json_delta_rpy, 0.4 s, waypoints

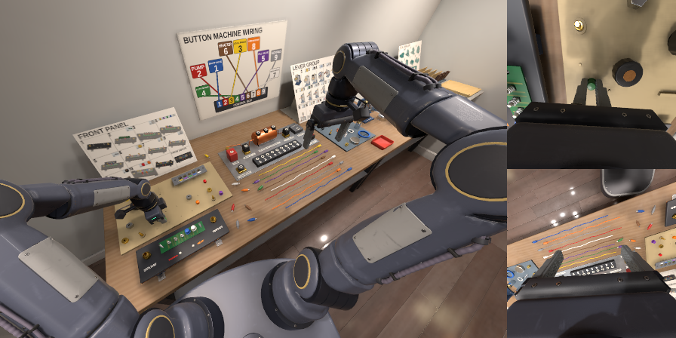R 380 -366 355, 0 0 -100, 0 100 0, 110. L 462 245 27, 0 0 -100, 97 24 0, 15. Base. Camera 47 -24 704, 62 -20 -75, -31 -95 0

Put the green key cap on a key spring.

{"right": {"position": {"x": 0.2, "y": 0.1, "z": 0.0}}, "left": {"position": {"x": -5.3, "y": -3.1, "z": 47.4}, "grip": 0.00}}
